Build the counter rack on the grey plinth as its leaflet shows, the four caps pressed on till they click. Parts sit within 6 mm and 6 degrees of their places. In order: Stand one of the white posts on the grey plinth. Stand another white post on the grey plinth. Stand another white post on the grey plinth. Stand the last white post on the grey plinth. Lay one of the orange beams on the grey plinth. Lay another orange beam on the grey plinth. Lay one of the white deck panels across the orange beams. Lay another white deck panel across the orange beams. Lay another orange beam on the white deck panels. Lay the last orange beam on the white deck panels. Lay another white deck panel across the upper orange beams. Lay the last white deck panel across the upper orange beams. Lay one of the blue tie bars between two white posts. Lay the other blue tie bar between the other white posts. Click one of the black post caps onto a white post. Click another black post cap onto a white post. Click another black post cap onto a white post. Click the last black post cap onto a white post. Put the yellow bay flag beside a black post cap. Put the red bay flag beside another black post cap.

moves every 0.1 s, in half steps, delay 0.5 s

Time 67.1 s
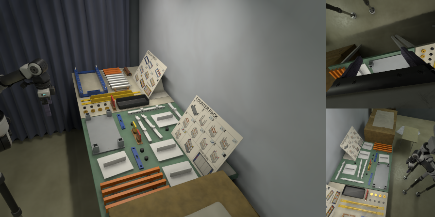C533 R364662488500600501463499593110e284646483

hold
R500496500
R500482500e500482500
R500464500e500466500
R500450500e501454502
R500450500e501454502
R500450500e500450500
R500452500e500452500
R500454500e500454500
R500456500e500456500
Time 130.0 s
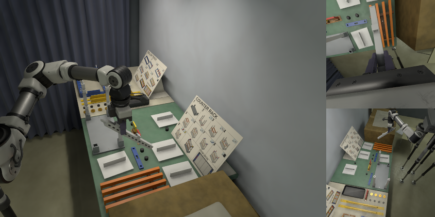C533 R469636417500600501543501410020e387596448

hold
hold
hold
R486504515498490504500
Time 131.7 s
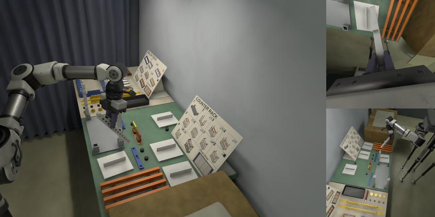C533 R453642434486598483578501438020e373599447

R463514548485464506500
R462514546483464504500
R463514545483466504500
R463514545482466503500e472498491
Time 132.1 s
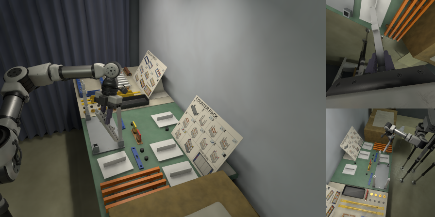C533 R444646444486594468592501462020e364603447

R464514547484466501500e473496489
R464514550484464501500e473506492
R466514548483464500500e473524497
R466512548482466498500e477526499
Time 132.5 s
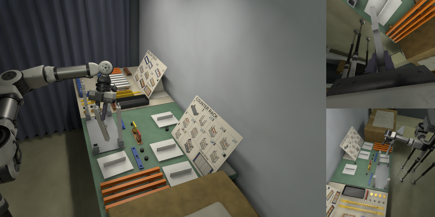C533 R437649453492589456598501483020e359606447

R466514548483466497500e476528497
R467514550485466496500e475528496
R469526546485468496500e479532498
R473536538487472495500
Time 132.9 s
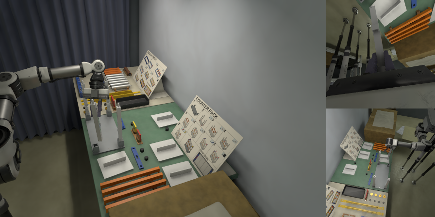C533 R430652462503583444600501507020e353608445

R484540523493482497500
R494534509497492500500
R498522501
hold
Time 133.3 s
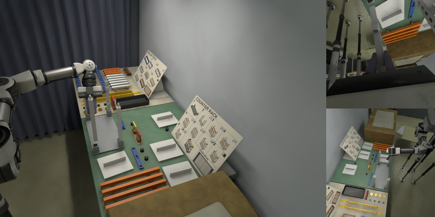C533 R423655472519576438595501530020e349613445

hold
R500498500
hold
hold
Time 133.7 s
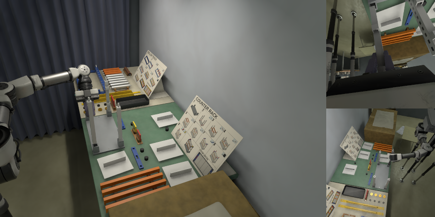C533 R420662476527572436591501540020e346619445

R502500499
R502506499
R504510499
R504512499
R504510499
R503510498
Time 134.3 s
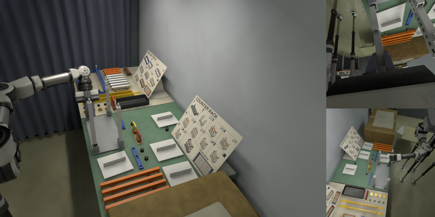C533 R420663476527572437591501540020e346619445

R502510499
R500512500
R500512500499500498500
R500512500
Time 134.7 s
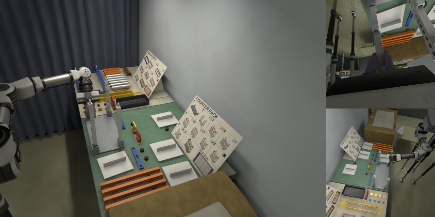C533 R421665476527572437591501540020e346620445

R500510500
R500510500
R502510499
R502512499
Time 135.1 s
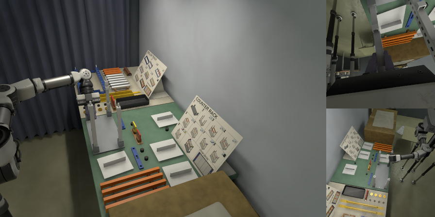C533 R421667476527572436592501540020e346622445

R502512499
R500512500
R500512500
R500512500
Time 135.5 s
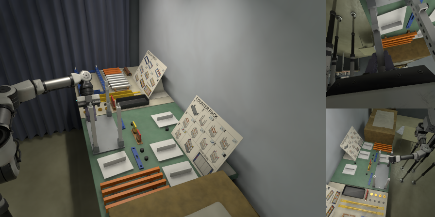C533 R421670476527572436592501540020e346623445

R502512499
R502512499
R502510499
R500510500
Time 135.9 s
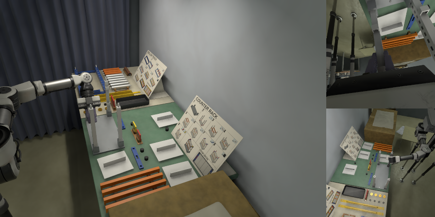C533 R421672476527572436592501540020e346624445

R500512500
R500512500
R502510499
hold
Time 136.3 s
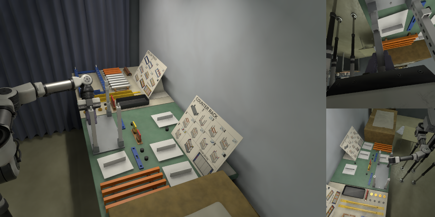C533 R421675476527572436592501540020e346625446

hold
R503502500
R502502499500500500513
hold
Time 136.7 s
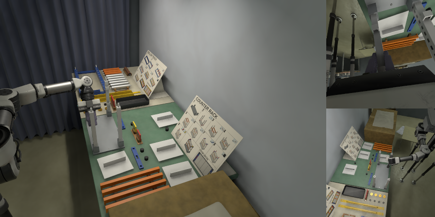C533 R421677476527572436592501540020e346626446

R502500499
hold
hold
hold
hold
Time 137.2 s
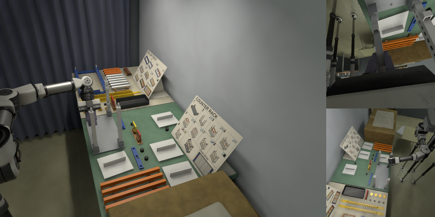C533 R421677476527572436592501540020e346626446

hold
R492474520
R486444539500502500500
R496418547504510499500
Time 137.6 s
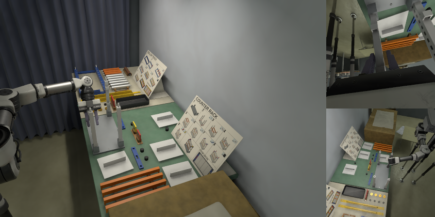C533 R421676476527572436592501540033e346626446

R515412539508520501500
R536414526512528504500e580436517
R546422514515534504500e582430509
R550442499517536503500e571440504
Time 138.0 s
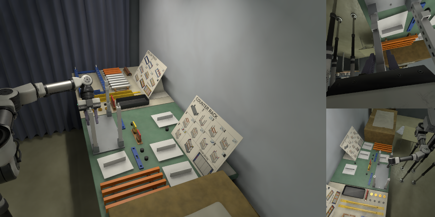C533 R420673478527572436592501540033e347626446

R550464487518538502500
R548490474517536500500
R546510461519536499500
R545532449519536499500
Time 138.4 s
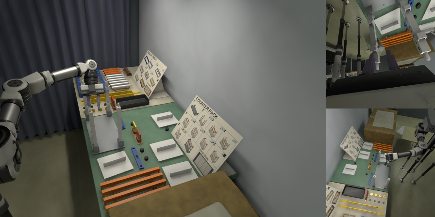C533 R424656485517576438596500527033e358617449

R544548440518536497500
R545558435517536496500
R544560433518536495500
R546560434518536495500
